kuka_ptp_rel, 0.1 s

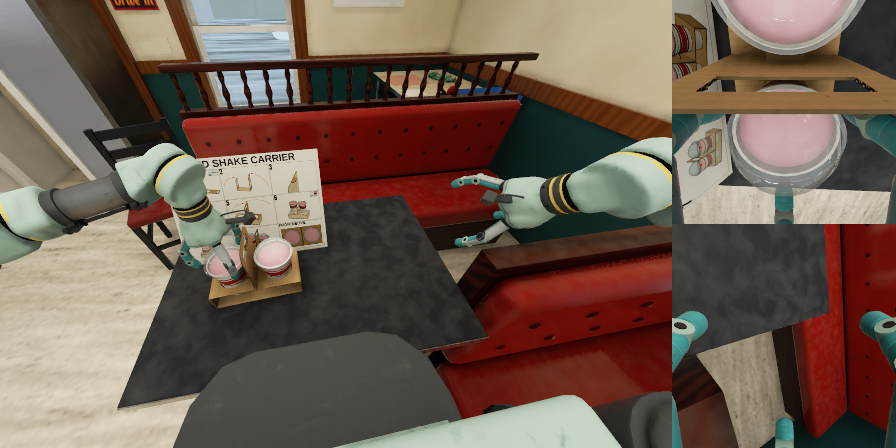R joints 87 93 -73 136 -122 77 -120, 418 -379 231, 62 15 -77, 67 -61 42, 132, tips 0 -74 147, 64 37 147, -64 37 147. L joints 89 42 -87 109 -127 113 -117, 470 197 125, 0 0 -100, -84 -55 0, 104, tips 0 60 146, 52 -30 147, -52 -30 147. Torso joints 348. Base. Camera 105 -15 566, 70 -12 -71, -17 -99 0

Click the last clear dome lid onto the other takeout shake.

R: GRIP(132.8)
L: GRIP(88.8)
L: SET_thumb({thumb_x 0.0, thumb_y 7.6, thumb_z 0.0})
L: SET_index({index_x 10.7, index_y -6.8, index_z 0.0})
L: SET_middle({middle_x -9.7, middle_y -5.8, middle_z 0.0})
